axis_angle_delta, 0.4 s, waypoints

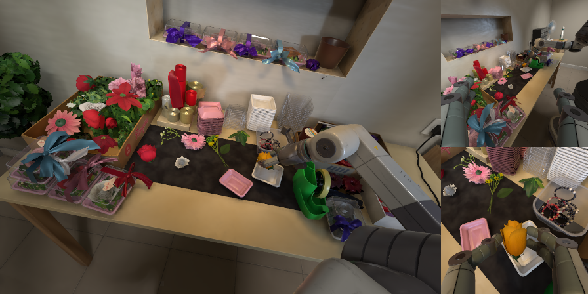R 407 -507 95, 58 -1 -82, -2 -100 -1, 37, tips 0 -28 145, 12 27 147, -12 26 146. L 578 89 353, -10 -95 -30, -98 14 -14, 126, tips 0 75 145, 12 -74 147, -12 -74 147. Camera 189 -56 582, 50 -51 -71, -60 -79 14

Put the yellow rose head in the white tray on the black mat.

right position: -1.2 -2.7 -2.3; rotation: -0.06 0.00 -1.00 7.4; gripper: 2.2; thumb: 0.0 0.4 -0.1; index: 0.0 -0.4 -0.1; middle: 0.0 -0.2 0.0
left position: 0.0 0.0 0.0; rotation: -0.55 -0.83 0.12 0.1
